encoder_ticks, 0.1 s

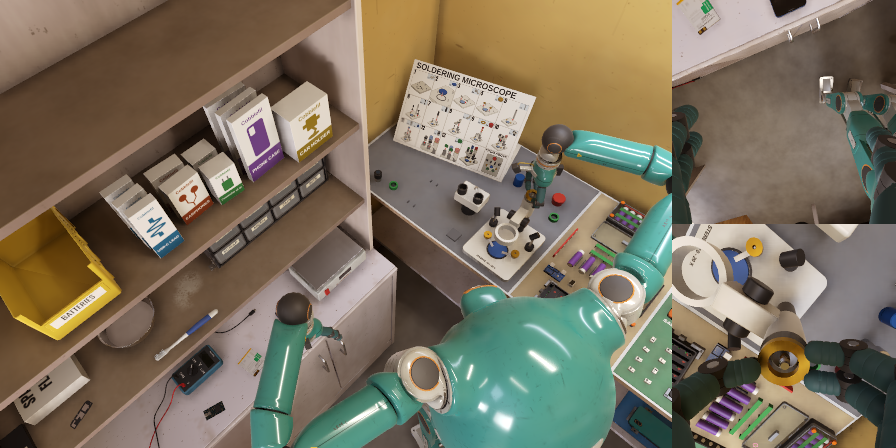R joints 93 87 -73 110 -75 89 -110, 419 -318 194, 0 1 -100, 91 -42 -1, 30, tips 0 -25 130, 12 22 130, -12 22 130. L joints 116 131 -96 138 -73 93 -61, 223 421 204, 0 0 -100, 0 -100 0, 126, tips 0 75 145, 12 -74 147, -12 -74 147. Torso joints 477. Base. Camera -198 390 1350, 54 -11 -84, -33 -94 -9
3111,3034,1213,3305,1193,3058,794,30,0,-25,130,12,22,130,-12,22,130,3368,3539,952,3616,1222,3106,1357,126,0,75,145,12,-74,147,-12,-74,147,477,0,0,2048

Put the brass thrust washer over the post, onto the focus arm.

3104,3034,1211,3308,1188,3051,795,15,0,-22,128,12,18,129,-12,19,129,3368,3539,952,3616,1222,3106,1357,126,0,75,145,12,-74,147,-12,-74,147,477,0,0,2048
